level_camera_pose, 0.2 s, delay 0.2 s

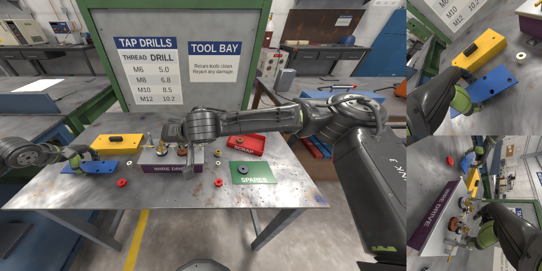R -82 333 368, 13 76 63, -98 0 20, 30, tips 15 16 124, 15 78 126, 6 44 74, -10 41 66, -21 39 60. L -453 449 342, 1 100 1, 2 1 -100, 52, tips 15 -13 124, 24 -80 126, 6 -80 126, -10 -43 56, -22 -41 51. Base. Head 0 40. Camera 1319, 0 64 76, 100 0 0
R480583342513576563402500520030t500500500i500500500m500500500r500500500l500500500 L387612335501600501502501400052t500500500i500500500m500500500r500500500l500500500 B500500500 E500500

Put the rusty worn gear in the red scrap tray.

R479586342513576563402500520030 L387612335501600501502501400037t502470493i498514498m500517496
